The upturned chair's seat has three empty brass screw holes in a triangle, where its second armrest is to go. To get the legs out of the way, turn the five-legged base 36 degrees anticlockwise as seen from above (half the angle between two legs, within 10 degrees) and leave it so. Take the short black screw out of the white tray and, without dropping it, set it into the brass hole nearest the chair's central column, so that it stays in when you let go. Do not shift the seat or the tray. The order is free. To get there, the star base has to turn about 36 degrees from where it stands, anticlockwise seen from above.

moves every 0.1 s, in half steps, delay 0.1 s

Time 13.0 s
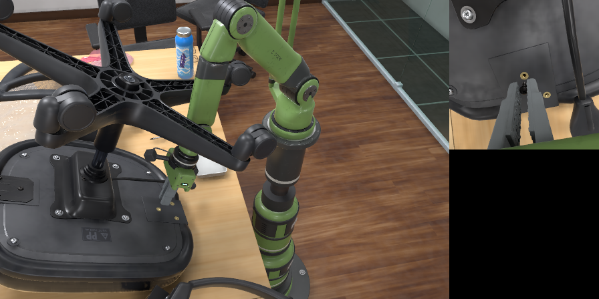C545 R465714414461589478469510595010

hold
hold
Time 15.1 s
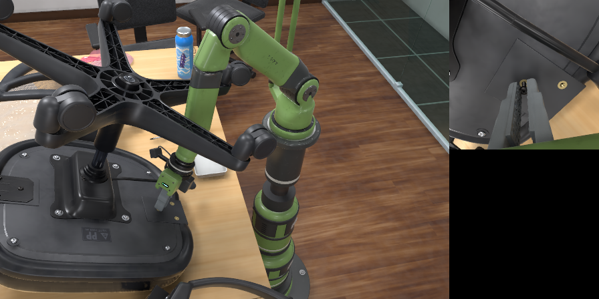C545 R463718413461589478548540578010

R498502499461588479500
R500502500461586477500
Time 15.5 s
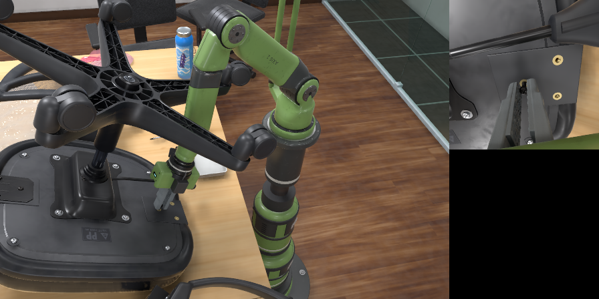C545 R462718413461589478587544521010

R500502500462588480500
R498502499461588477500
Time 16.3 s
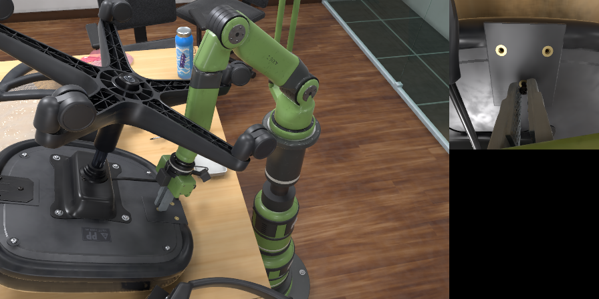C545 R463718413460589478540495408010

R498502499462586480500
R498500499461588479500
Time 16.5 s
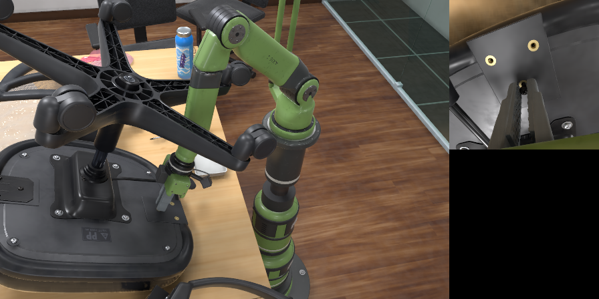C545 R462718413460589478509480402010

R500502500461588479500
R500502500461588477500
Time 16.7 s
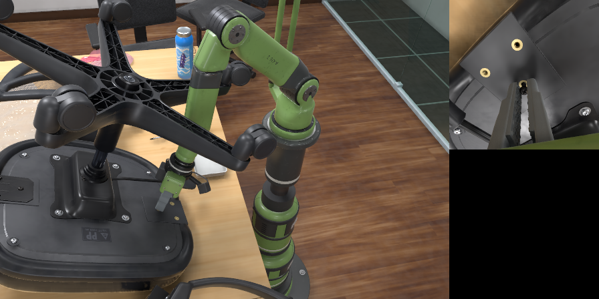C545 R462718413460589478484470406010

R500502500461586477500
R498502499461588479500
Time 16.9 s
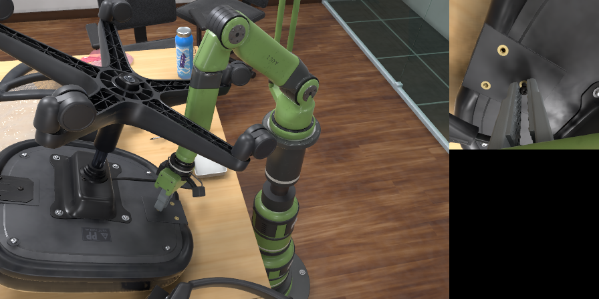C545 R463718413461589478454460421010

R498502499461588479500
R498502499463588478500
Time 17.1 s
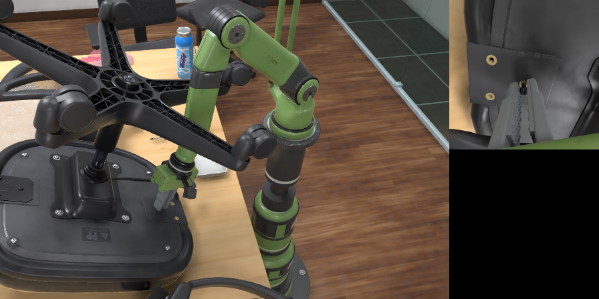C545 R462718413460589478424455453010

R498502499461588477500
R498502499461586479500
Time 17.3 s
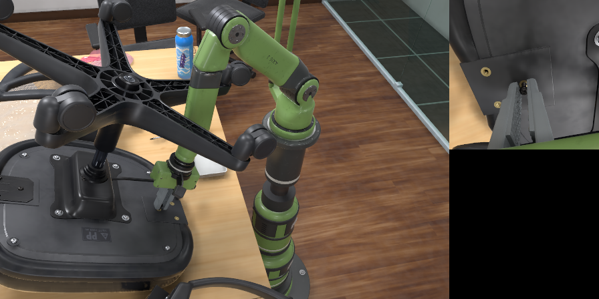C545 R462718413461589478411457486010

R498502499461588479500
R500504500463588478500
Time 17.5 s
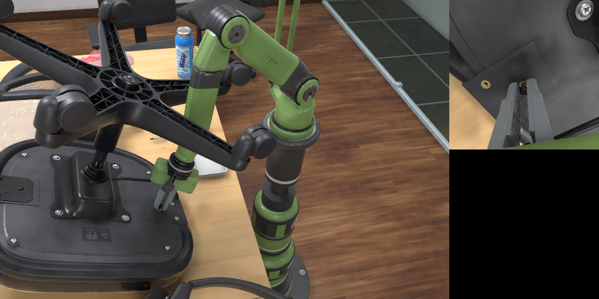C545 R462718413461589477408462511010

R498502499462588480500
R498502499461588479500
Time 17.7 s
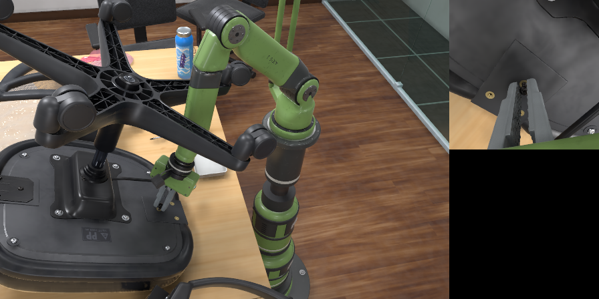C545 R462718413460589478418476552010

R498502499468570483500
R498502499484534491500
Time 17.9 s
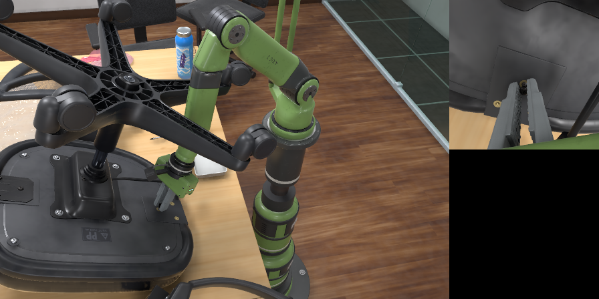C545 R462718413461589478431487572010

hold
hold
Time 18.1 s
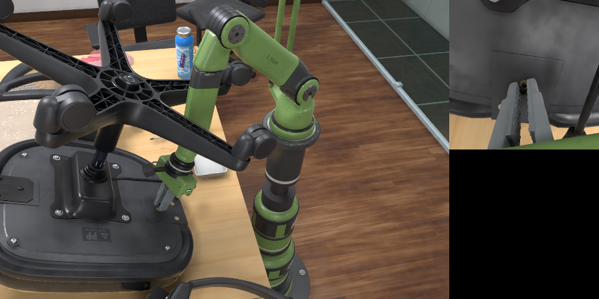C545 R462718413461589478437492578010

hold
R500498500
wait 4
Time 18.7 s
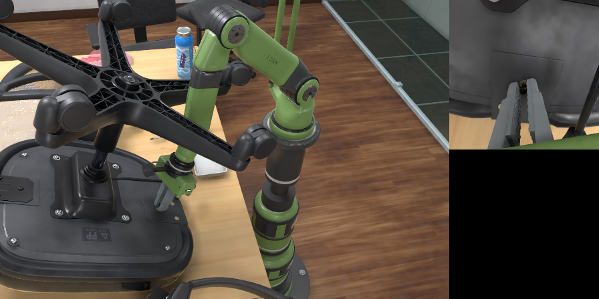C545 R462718413461589478437492577010

R500498500511476506510
R500498500523450514509
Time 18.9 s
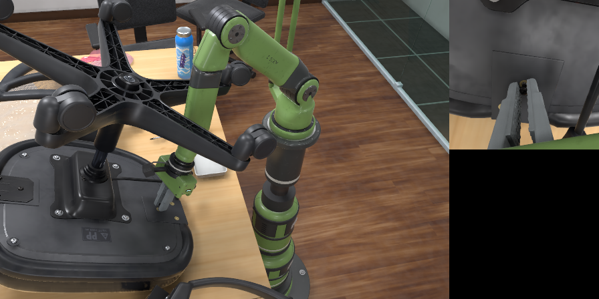C545 R462718413461589478433489573010

R500498500534426519500
R500500500539410523500
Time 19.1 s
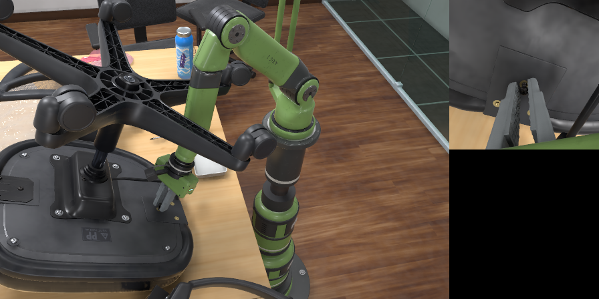C545 R462718413460589478418476552020

R500502500543402524500
R502502501545400525500
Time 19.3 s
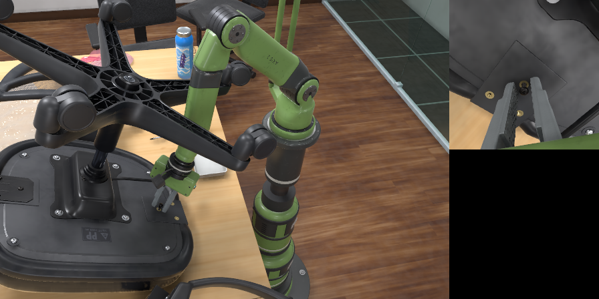C545 R462718413460589478408463516020

R500500500545402525500
R500500500545402525500
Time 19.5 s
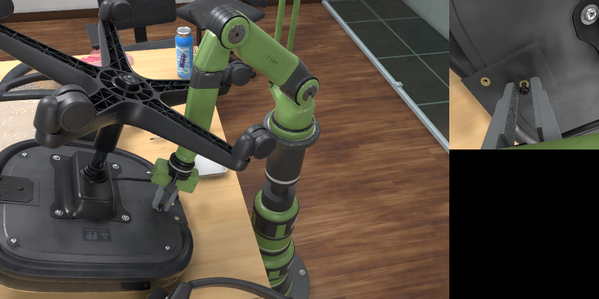C545 R462718413460589478413456477020

R500500500545400525500
R500500500543402524500
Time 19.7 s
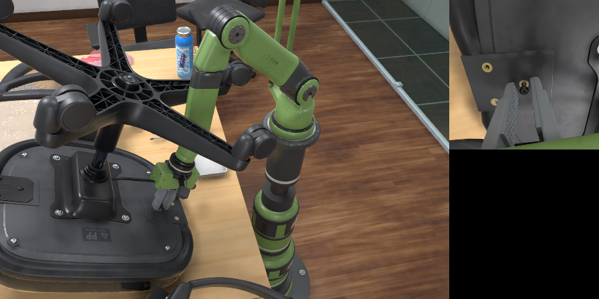C545 R462718413460589478432455442020

R500500500545400525500
R500500500545400525500
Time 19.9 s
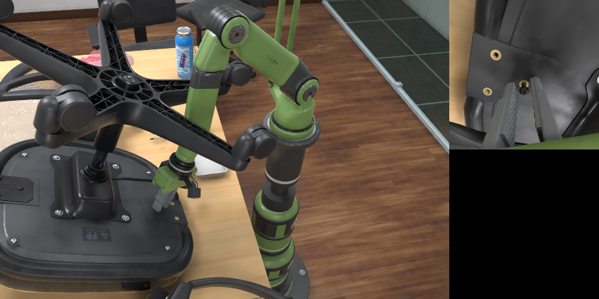C545 R462718413460589478454460421020

R500500500545402523500
R500500500545400525500
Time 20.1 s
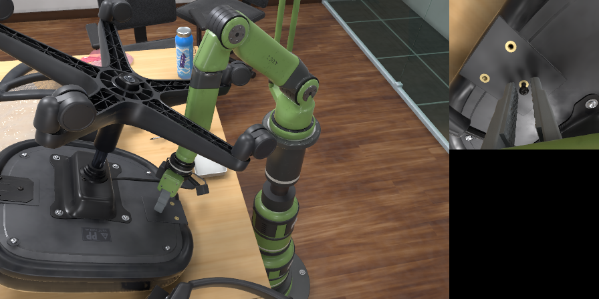C545 R462718413461589478498475403020

R500500500543402524500
R500500500545402525500
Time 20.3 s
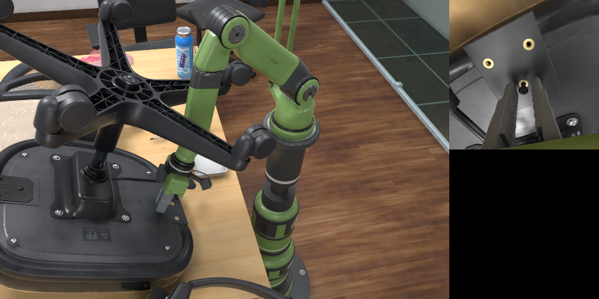C545 R463718413460589478534492406020

R500500500545402525500
R500500500545400525500
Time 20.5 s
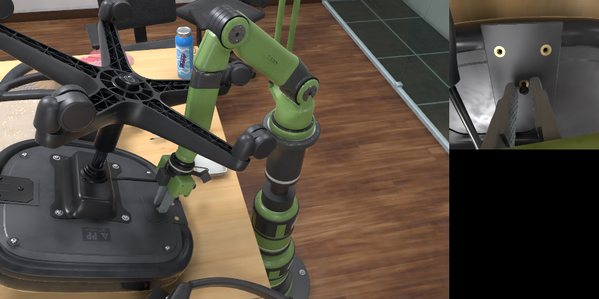C545 R462718413460589478564510424020

R500500500545400525500
R500500500545400525500
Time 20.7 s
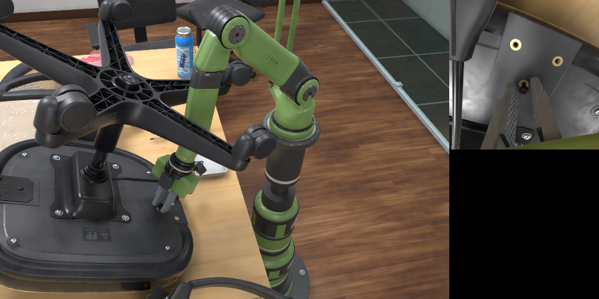C545 R462718413460589478585527455020

R500500500545400525500
R500500500545402525500
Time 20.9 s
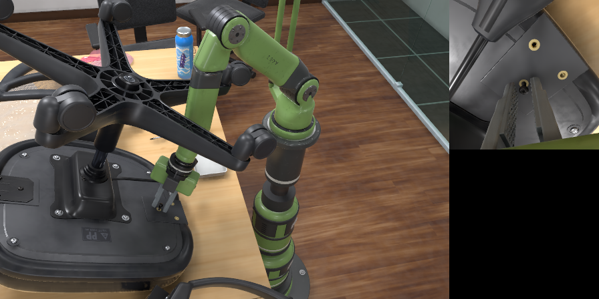C545 R462718413460589478592539493020

R500500500543402524500
R500500500545400525500
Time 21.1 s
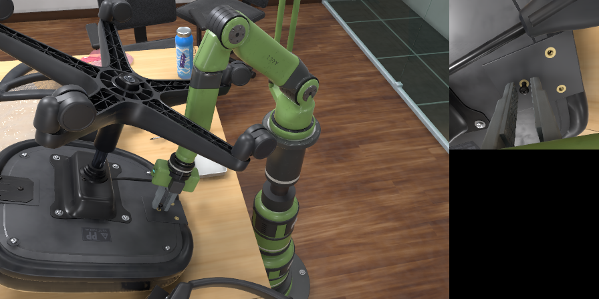C545 R462718413460589478584545531020

R499500502545400525500
R500500500545400525500
